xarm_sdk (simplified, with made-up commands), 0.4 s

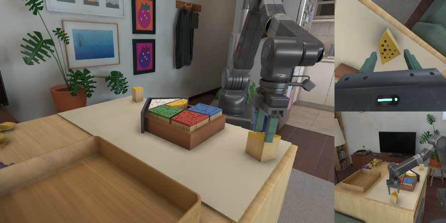R 614 136 96, 0 0 -100, 95 31 0, 66. Base. Camera 1226 74 354, -87 -34 -35, -37 93 2
arm.set_servo_cartesian([614.4, 136.2, 96.2, 179.8, -0.1, 108.3])
arm.set_gripper_position(513)
base.move(0.0, 0.0, 0.0)

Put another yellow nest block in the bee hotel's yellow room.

arm.set_servo_cartesian([614.9, 136.2, 90.9, 180.0, 0.0, 108.6])
arm.set_gripper_position(322)
base.move(0.1, 0.0, 0.0)
